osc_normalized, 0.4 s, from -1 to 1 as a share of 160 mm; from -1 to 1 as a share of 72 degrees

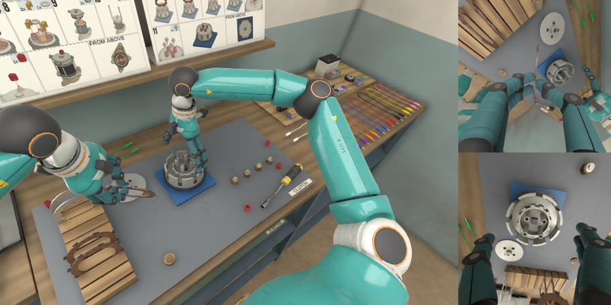R 576 -102 148, 0 5 -100, -97 -24 -2, 126, tips 0 -75 145, 12 74 147, -12 74 147. L 487 102 246, 16 -33 -93, 75 -57 34, 0, tips 0 8 145, 12 -7 147, -12 -8 146. Base. Camera 130 133 692, 50 -47 -73, -60 -79 9

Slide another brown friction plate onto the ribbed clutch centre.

[-0.041, 0.190, 0.221, 0.257, 0.042, -0.077, -1.00, 0.000, 0.000, 0.000, 0.000, 0.000, 0.000, 0.000, 0.000, 0.000, 0.194, -0.166, -0.030, -0.109, -0.108, -0.264, 1.00, 0.000, 0.000, 0.000, 0.000, 0.000, 0.000, 0.000, 0.000, 0.000, 0.000, 0.000, 0.000]
